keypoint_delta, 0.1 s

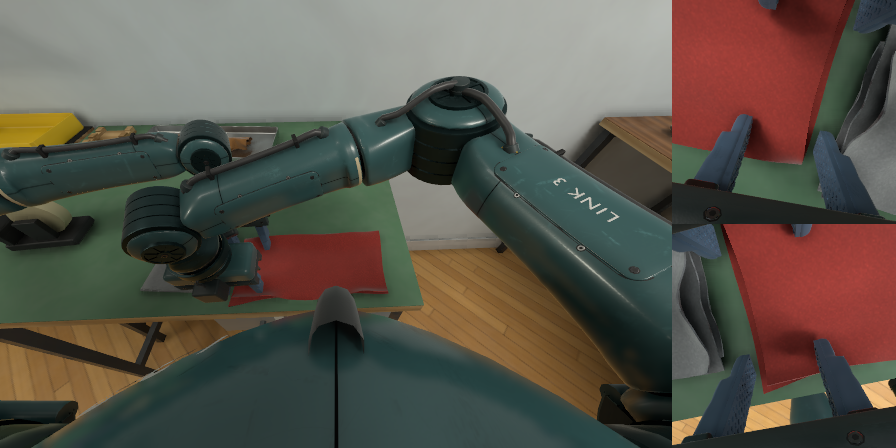R -164 391 185, 4 99 15, 100 -5 6, 47. L -169 393 278, 4 100 -5, -100 4 -6, 50. Base. Head 0 50. Camera 1230, 0 77 64, 100 0 0

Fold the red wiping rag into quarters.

R500503501 L501504499 B500500500 E501500
